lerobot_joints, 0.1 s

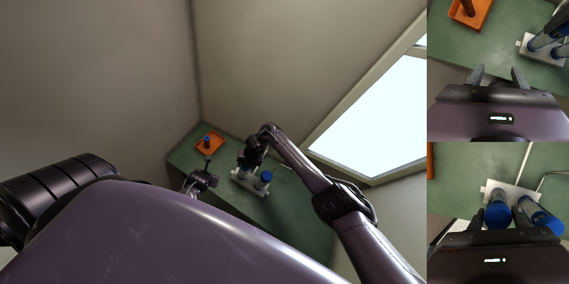R joints 52 1 -67 55 -81 -42 120, 480 24 161, 0 0 -100, 21 -98 0, 60. L joints -30 22 -31 123 36 -58 7, 349 164 174, 49 4 -87, 9 -100 1, 61. Torso joints 929. Base. Camera 118 33 849, 51 25 -82, 45 -89 0
{"right_j1.pos": 52.4, "right_j2.pos": 1.3, "right_j3.pos": -67.5, "right_j4.pos": 54.7, "right_j5.pos": -81.0, "right_j6.pos": -41.7, "right_j7.pos": 119.9, "right_grip.pos": 54, "left_j1.pos": -30.2, "left_j2.pos": 22.1, "left_j3.pos": -30.9, "left_j4.pos": 123.0, "left_j5.pos": 36.1, "left_j6.pos": -58.0, "left_j7.pos": 7.1, "left_grip.pos": 55, "t1.pos": 929.4, "forward.pos": 0.0, "left.pos": 0.0, "turn_left.pos": 0.0}

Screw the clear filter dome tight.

{"right_j1.pos": 52.0, "right_j2.pos": 1.1, "right_j3.pos": -66.8, "right_j4.pos": 54.3, "right_j5.pos": -81.2, "right_j6.pos": -42.4, "right_j7.pos": 123.0, "right_grip.pos": 70, "left_j1.pos": -30.3, "left_j2.pos": 22.1, "left_j3.pos": -30.9, "left_j4.pos": 123.1, "left_j5.pos": 36.2, "left_j6.pos": -58.0, "left_j7.pos": 7.0, "left_grip.pos": 55, "t1.pos": 929.4, "forward.pos": 0.2, "left.pos": 0.1, "turn_left.pos": 0.0}
